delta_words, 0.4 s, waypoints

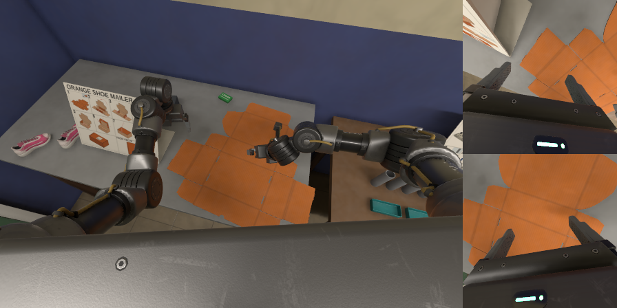R 130 700 404, -14 86 49, 99 8 15, 110. L -232 646 472, 0 100 0, 100 0 5, 110. Base. Camera 843, 0 87 49, 100 0 0

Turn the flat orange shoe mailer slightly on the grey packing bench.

R right 55 down 21 near 22 tipnear 6 cw 5 tipright 3 L right 2 up 2 away 3 tipaway 0
